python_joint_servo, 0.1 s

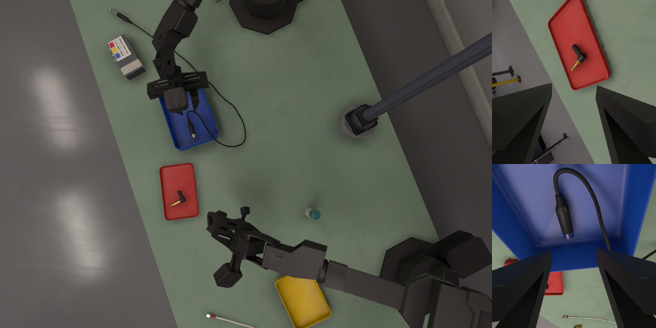R joints 21 8 112 35 46 -75, 424 -239 94, 14 49 -86, -96 26 -1, 32. L joints 43 22 85 13 31 71, 481 52 155, 43 -54 -72, -43 58 -69, 32. Camera 379 31 932, -3 -8 -100, -89 46 -1
right.servo_j([0.372, 0.136, 1.953, 0.604, 0.803, -1.307])
right.gripper.move(0.032)
left.servo_j([0.743, 0.376, 1.475, 0.221, 0.545, 1.238])
left.gripper.move(0.032)

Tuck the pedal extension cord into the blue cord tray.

right.servo_j([0.275, 0.056, 2.012, 0.633, 0.915, -1.505])
